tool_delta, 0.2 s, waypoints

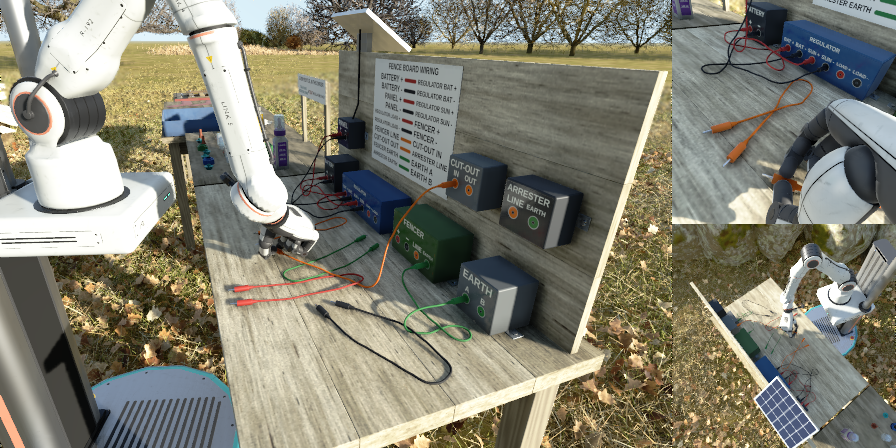R -147 484 885, -32 91 28, 66 0 75, 0, tips 25 54 154, 27 80 156, 9 64 89, -15 61 80, -32 59 73. Base. Camera 495, 0 42 91, 100 0 0

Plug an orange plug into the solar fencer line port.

R501503480493499514500t501512494i501489494m500500499r499501498l500500499 B500500500
